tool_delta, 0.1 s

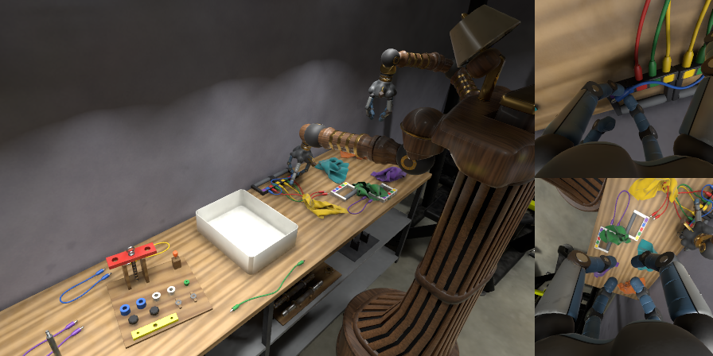R 583 683 1677, 0 100 0, -41 0 91, 44, tips 0 -32 178, 31 0 179, 0 31 178, -32 0 179. L 224 1124 1818, -23 97 7, -25 1 -97, 163, tips 0 148 155, 14 1 177, 0 -34 132, -13 -1 177. Base. Camera 1170, 3 54 84, 100 -5 0

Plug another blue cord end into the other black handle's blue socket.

R500500500500500500501t500500500i500500500m500500500r500500500 L500501500500501502499t500500500i485499490m500500500r515501490 B500500500
